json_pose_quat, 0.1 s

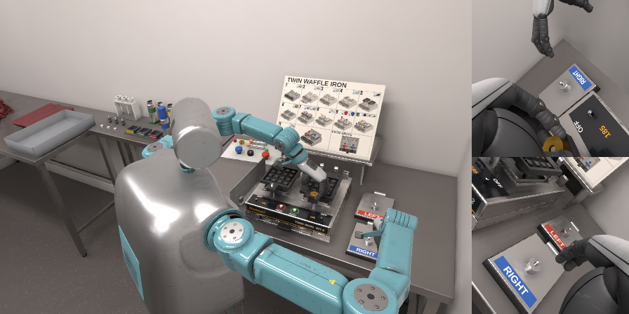R 489 -342 113, 0 0 -100, 77 64 0, 96, tips 15 -24 117, 21 117 118, 4 117 118. L 485 -78 150, 0 0 -100, -51 86 0, 16, tips 18 -31 124, 24 -59 125, 5 -65 125. Base. Camera -189 -718 909, 43 73 -54, 83 -55 -9
{"right": {"position": [0.489, -0.342, 0.113], "rotation": [0.003, 0.424, 0.906, 0.000], "gripper": 0.096, "thumb": [0.015, -0.024, 0.117], "index": [0.021, 0.117, 0.118], "middle": [0.004, 0.117, 0.118]}, "left": {"position": [0.485, -0.078, 0.150], "rotation": [0.001, 0.263, -0.965, -0.002], "gripper": 0.016, "thumb": [0.018, -0.031, 0.124], "index": [0.024, -0.059, 0.125], "middle": [0.005, -0.065, 0.125]}, "base": [0.000, 0.000, 0.000]}

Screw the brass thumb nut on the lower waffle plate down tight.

{"right": {"rotation": [0.003, 0.424, 0.906, -0.001], "thumb": [0.014, -0.023, 0.117], "middle": [0.004, 0.118, 0.119]}, "left": {"position": [0.489, -0.075, 0.150], "rotation": [0.000, 0.224, -0.975, 0.001], "gripper": 0.001, "thumb": [0.007, -0.056, 0.113], "index": [0.022, -0.050, 0.121], "middle": [0.006, -0.049, 0.119]}}
